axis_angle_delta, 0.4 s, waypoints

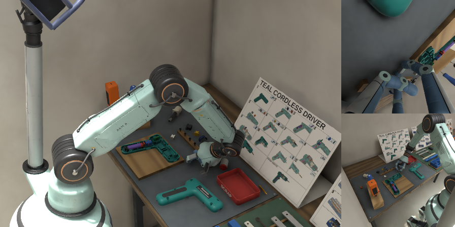R 445 26 9, -17 64 -75, -19 73 66, 27, tips 0 29 103, 15 8 146, -16 8 146. Base. Camera -339 -1124 1263, 41 69 -59, 86 -51 0

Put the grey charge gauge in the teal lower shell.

position: 0.1 -0.4 0.5; rotation: -0.98 -0.15 -0.10 0.1; gripper: 1.1; thumb: 0.0 0.0 0.0; index: -1.0 -0.1 -0.4; middle: 1.4 -0.1 -0.4
base: 0.0 0.0 0.0
